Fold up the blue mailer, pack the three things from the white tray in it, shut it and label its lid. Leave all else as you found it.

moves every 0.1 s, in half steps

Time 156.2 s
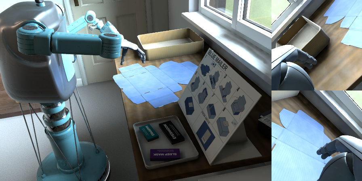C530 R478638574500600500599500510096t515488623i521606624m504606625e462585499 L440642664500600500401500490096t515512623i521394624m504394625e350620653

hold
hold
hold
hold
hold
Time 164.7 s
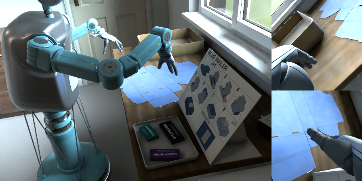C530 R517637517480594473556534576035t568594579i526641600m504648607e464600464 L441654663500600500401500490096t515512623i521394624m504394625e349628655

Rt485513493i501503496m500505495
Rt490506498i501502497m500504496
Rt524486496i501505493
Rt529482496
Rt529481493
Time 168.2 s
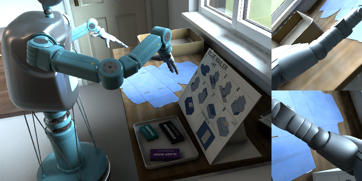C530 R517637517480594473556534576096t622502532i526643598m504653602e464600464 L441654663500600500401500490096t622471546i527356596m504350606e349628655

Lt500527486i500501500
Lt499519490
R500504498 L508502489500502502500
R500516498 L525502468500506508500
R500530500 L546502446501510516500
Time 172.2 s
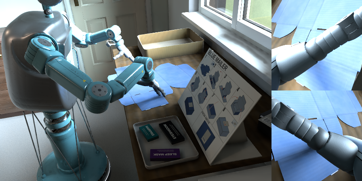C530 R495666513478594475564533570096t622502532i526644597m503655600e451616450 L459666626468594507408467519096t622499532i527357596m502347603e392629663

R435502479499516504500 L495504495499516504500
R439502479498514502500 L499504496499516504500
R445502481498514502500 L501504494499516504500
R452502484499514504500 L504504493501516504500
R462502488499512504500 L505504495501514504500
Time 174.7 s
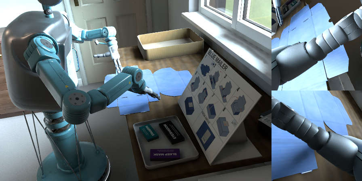C530 R491665499488599490564515576096t622502532i526644597m504653602e435612431 L446663611494599511464488592096t622499532i527357596m504349606e385623669

R549530498524478491500 L463518452487554493500
R549530500524478491500 L459524449489542494500
R547532499522478490500 L456532446493528496500
R547532499522478492500 L464534456498516500500
R549530500524478493500 L476534467500508500500
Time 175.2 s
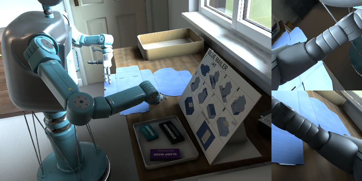C530 R504673500494599511547493588096t622502532i526644597m504653602e437617435 L437670599500600505492495600096t622499532i527357596m504349606e383628665

R551530500524478491500 L487534483
R547530499522478490500 L495530495
R539526500518482491500 L500524502
R529518500513488495500 L500518500
R515510499507494497500 L500510500
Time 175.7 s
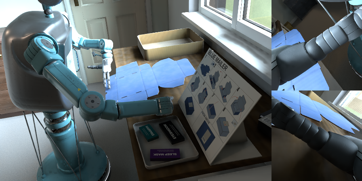C530 R514679500497596528532475591096t622502532i527644596m504653602e444623448 L436677597500600505493495600096t622499532i527357596m504349605e382630663

R504504499
hold
hold
hold
hold
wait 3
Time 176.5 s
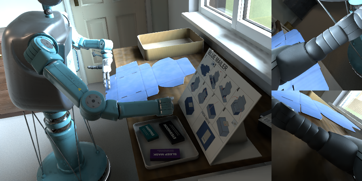C530 R515680500498596527532475591096t622502532i527644596m504653602e444623449 L436677597500600505493495600096t622499532i527357596m504348605e382631663

R504502511
R509502524500498498500
R512502541502496498500
R516502550502494500500
R517502557500494500500
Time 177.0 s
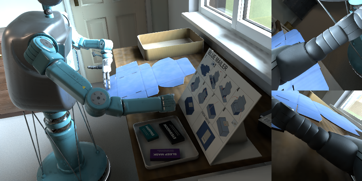C530 R518680509497596528529474592096t622502532i527645596m504653602e448624455 L436677597500600505492495600096t622499532i527357596m504348604e382631663

R517502557500494498500e528492542
R513502546
R510502531500496500500
R505502517 L500494500500498500500
L500486502498498500500
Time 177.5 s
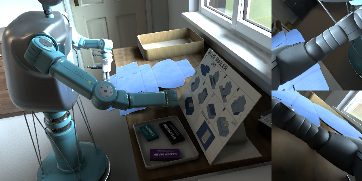C530 R520681518496596528525473593096t622502532i527645596m504653602e453623464 L436676597500600504492496600096t622499532i527357596m505348604e381630663

L498476502496498499500
L500472500494496499500
L511476496488488498500
L526486493484478497500
L543502488479468494500
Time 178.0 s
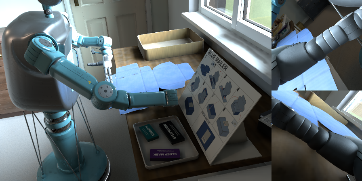C530 R520681518496596528526473593096t622502532i527645596m504653602e453623464 L438670596501600496483504598096t622499532i527357596m504349606e379628664

L556512485473460491500e468532469
L561518482470454488500e464540458
L559520481472454488500e466542454
L548526483478462489500
L536530485483472492500
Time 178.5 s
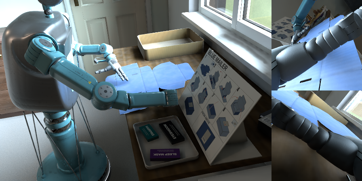C530 R520681518496596528526473593096t622502532i527645596m504653602e453623464 L454676591517595474448531580096t622499532i527357596m504349606e372638654

L518530489491484494500
L507524493
L503518496
L500514500500500500500
L500514500
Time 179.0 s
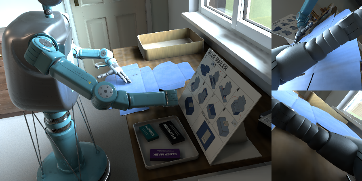C530 R520681518496596528526473593096t622502532i527645596m504653602e453623464 L456681589520594472445535576096t622499532i527357596m504348604e370641650

L500516500
L500516500
L498518500
Ri501504494 L498522500
Ri502505493 L498524500
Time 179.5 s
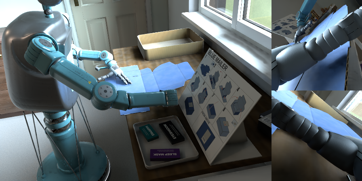C530 R520681518496596528526474593096t622502532i527645595m504653602e453623464 L456684589522593471445536575096t622499532i527356595m504345600e369641650

L498524500i499502504
Ri501505493 L498524500i499505507
R500498500502500500500i501504493 L498522500
Ri500504493 Li499510512
Ri500504493 Li500511512
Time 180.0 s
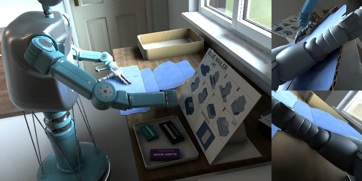C530 R520681518496596529526473593096t622502532i528649590m504653602e453623464 L457685589523592469446539574096t622499532i527354594m504343598e369642649

L498518502509500508500i500509510
Ri500504494 Li501506507
R502498502i499503495 Li501505506
R500498512504500503500i499500499 Li501505506
R494498527507498506500i499496506 Li500504505
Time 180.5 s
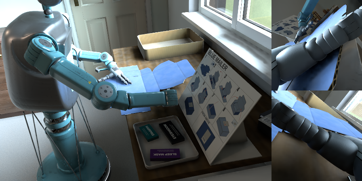C530 R520681520495595530526472593096t622502532i526650588m504653602e453623464 L457686589523592469445539574096t622499532i527354594m505343598e369642649

R487498542513494507500i500491512 Li500503504
R477496551515490507500i502487515 Lt500500499i500503503
R469484541511482504500i504486514 L496516499i500502502
R464470527508476500500i506491508 Li501499498
R461458512506470499500i508502498 Li502496493
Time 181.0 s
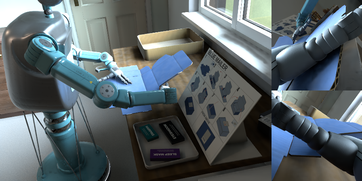C530 R513676529487591538515464592096t622502532i526631609m504653602e454624468 L457686589523592469445539574096t622499531i527353592m504343597e369642649

R457454501502466498500i508512487
R451456498500472498500i506513487 Lt500500501i503496493
R445462497500482500500i503513486 Li502496493
R440472494500490500500i499511484e471504443 Lt499501502i500497496
R438482494i495506491 Lt499500500i498502502
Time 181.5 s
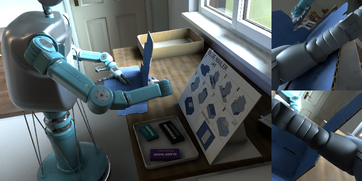C530 R499666528481591536499463593096t622502532i528648591m504653602e450624459 L456686589523592469445538575096t622499532i529349587m507342596e369642649

R434496493i494505492 Lt500498496i498505507
R436508491i497504492 Li498507509
R438520492i503504493
R444528493500498500500i510502497 Lt501499496i498508511m497507509
R456530495i514499501 Lt501499496
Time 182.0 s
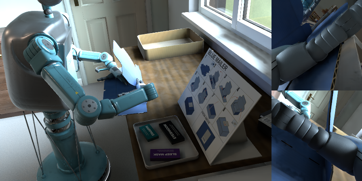C530 R483670526481591536499464593096t622502532i526652585m504653602e439627447 L456686589523592469446539575096t623496526i527353593m507343597e369642649

R470524496i513495506 Lt500500497i498511512
R486514497i512491511 Lt499504505i498509511
R498504498i505488515 Lt499505506i498508509
R516492501i497488515 Lm498505506
R532482502i489488514 Li499501502
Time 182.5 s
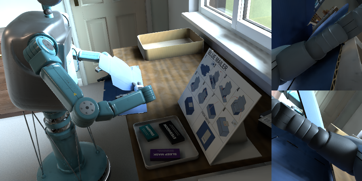C530 R482671526481591536499463593096t622502532i533642598m504653602e437628446 L456685588524592468446540574096t622498531i527355596m506345600e369641649

R556476505i486490510 Li500496495
R575474511i486495503e554480544 Lt500501500i501495493
R587486512i489503496e562476557 Li501496493
R586502507i497511487 Li501497494
R573516492500506500500i508511488 Li500501502
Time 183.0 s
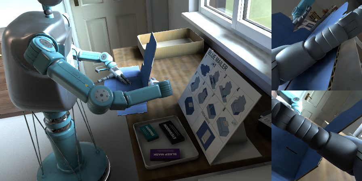C530 R502668527480591536499463593096t622502532i517642597m504653602e450624458 L456686589523592469446539575096t623497533i528351590m507342597e369642649

R557524469500512500500i510505495 Li500502503
R536522432498520498500i507499502 Li500503504
R518516402498524498500 Li499504505
R503510382498522498500 Li499506507
R494506378500516498500 L499514504i499508509
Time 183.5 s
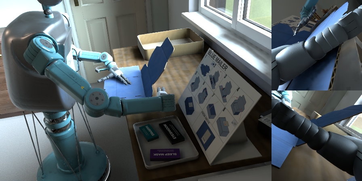C530 R508672505488592538515463592096t622502532i526644596m504653602e448623453 L456686589523592469446539574096t623497533i527353593m507343597e369642649

R474506387501506496500e457490432 L501506504510502510500i499511512
R450508402501496494500 L504494503512504511500i499513514
R422510433504490491500 L507478504516506511500i499513513
R397514465506490489500 L512466502520508514500i498512512
R379514484508490489500 L519458496529516516500i498508507
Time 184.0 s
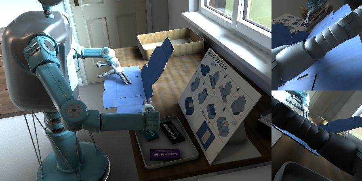C530 R489674486494591541508459591096t622501532i526644596m504653602e430623434 L458679589516596477448528581096t623497533i526365605m505351607e374641651

R374514489510488490500e403480433 L528454491538524516500i498499499
R373516491510488490500 L535454487543528517500i500489489
R377520493510490492500 L536454485547530518500i501489489
R391530494509494494500 L536454485549532518500i501495494
R407544493509498496500 L536456483547534518500i501500499
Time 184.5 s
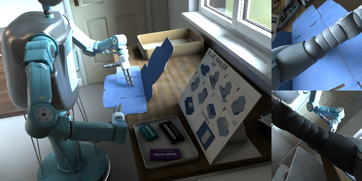C530 R458680484498588548497452587096t622501532i526644596m504653602e407616420 L466667587500599516472484595096t623497533i526356596m505352608e407639647

R425556497506502499500 L536460483545534517500
R438560504506502501500e470516506 L531468486540530514500
R454558515506502501500 L520490494529520510500e563466472
R469552532 L509514504515510505500e526480495
R478534559502500500500 L502532513e498496510
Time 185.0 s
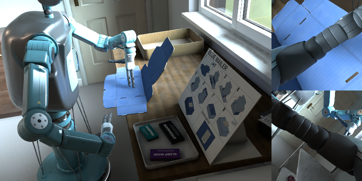C530 R445694489499585553499447585096t622501532i526644596m504653602e399621422 L472663586497591541492459591096t623497533i527357596m505349605e430630638

R481516582 L496544518e483508513
R484504597 L494548519
R487500604 L495548515
R486496607 L494542509
R487496604
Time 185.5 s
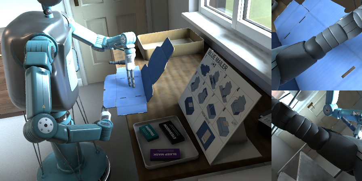C530 R440695516499585553499447585096t622501532i526644596m504653602e399630429 L472666588499595533491467594096t623497533i527357596m507343597e425631642

R489496584e518526524
R492496560
R498498532
hold
hold
hold
